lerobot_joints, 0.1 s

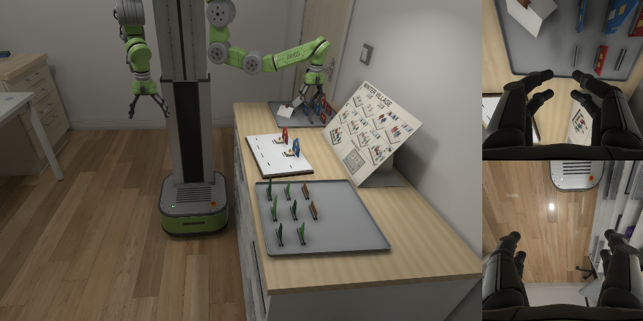R joints -14 -50 91 77 106 164 30, 367 -125 1006, 0 0 -100, 0 100 0, 126, tips 18 -74 147, 18 74 147, -18 74 147, -18 -74 147. L joints 71 -3 68 49 117 152 -42, 231 623 989, 0 -1 -100, -3 100 -1, 28, tips 19 22 146, 18 -22 147, -18 -23 147, -18 22 146. Torso joints 771. Base. Camera 1489 129 1524, -82 10 -57, 11 99 3
{"right_j1.pos": -14.0, "right_j2.pos": -50.0, "right_j3.pos": 91.2, "right_j4.pos": 76.8, "right_j5.pos": 105.8, "right_j6.pos": 164.0, "right_j7.pos": 29.8, "right_grip.pos": 100, "right_thumb_x.pos": 18.4, "right_thumb_y.pos": -73.8, "right_thumb_z.pos": 146.7, "right_index_x.pos": 18.4, "right_index_y.pos": 73.6, "right_index_z.pos": 146.7, "right_middle_x.pos": -18.4, "right_middle_y.pos": 73.6, "right_middle_z.pos": 146.7, "right_ring_x.pos": -18.4, "right_ring_y.pos": -73.6, "right_ring_z.pos": 146.7, "left_j1.pos": 70.6, "left_j2.pos": -3.1, "left_j3.pos": 68.2, "left_j4.pos": 48.7, "left_j5.pos": 116.9, "left_j6.pos": 151.7, "left_j7.pos": -42.1, "left_grip.pos": 22, "left_thumb_x.pos": 18.8, "left_thumb_y.pos": 21.9, "left_thumb_z.pos": 146.2, "left_index_x.pos": 18.4, "left_index_y.pos": -22.0, "left_index_z.pos": 146.7, "left_middle_x.pos": -18.4, "left_middle_y.pos": -22.5, "left_middle_z.pos": 146.9, "left_ring_x.pos": -18.4, "left_ring_y.pos": 22.2, "left_ring_z.pos": 146.4, "t1.pos": 770.7, "forward.pos": 0.0, "left.pos": 0.0, "turn_left.pos": 0.0}

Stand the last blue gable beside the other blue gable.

{"right_j1.pos": -14.1, "right_j2.pos": -50.0, "right_j3.pos": 91.2, "right_j4.pos": 76.8, "right_j5.pos": 105.7, "right_j6.pos": 164.0, "right_j7.pos": 29.8, "right_grip.pos": 100, "right_thumb_x.pos": 18.4, "right_thumb_y.pos": -73.8, "right_thumb_z.pos": 146.7, "right_index_x.pos": 18.4, "right_index_y.pos": 73.6, "right_index_z.pos": 146.7, "right_middle_x.pos": -18.4, "right_middle_y.pos": 73.6, "right_middle_z.pos": 146.7, "right_ring_x.pos": -18.4, "right_ring_y.pos": -73.6, "right_ring_z.pos": 146.7, "left_j1.pos": 76.8, "left_j2.pos": 2.9, "left_j3.pos": 64.2, "left_j4.pos": 45.5, "left_j5.pos": 119.8, "left_j6.pos": 148.0, "left_j7.pos": -46.3, "left_grip.pos": 22, "left_thumb_x.pos": 18.8, "left_thumb_y.pos": 22.5, "left_thumb_z.pos": 146.2, "left_index_x.pos": 18.4, "left_index_y.pos": -21.8, "left_index_z.pos": 146.7, "left_middle_x.pos": -18.4, "left_middle_y.pos": -23.1, "left_middle_z.pos": 146.7, "left_ring_x.pos": -18.4, "left_ring_y.pos": 22.8, "left_ring_z.pos": 146.3, "t1.pos": 770.7, "forward.pos": 0.0, "left.pos": 0.0, "turn_left.pos": 0.0}
